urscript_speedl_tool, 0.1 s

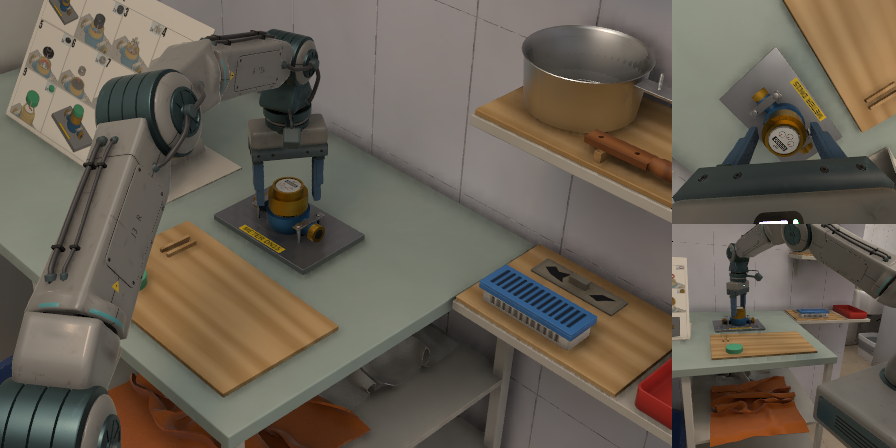R -56 918 1408, 0 100 -1, -98 0 -19, 74. Base. Camera 1786, 1 57 82, 100 -2 0

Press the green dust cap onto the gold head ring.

speedl(in_tool([-0.005, 0.010, -0.084, 0.00, 0.00, 0.00]), a=5)
rq_move(84)
set_base([0.000, 0.000, 0.00])
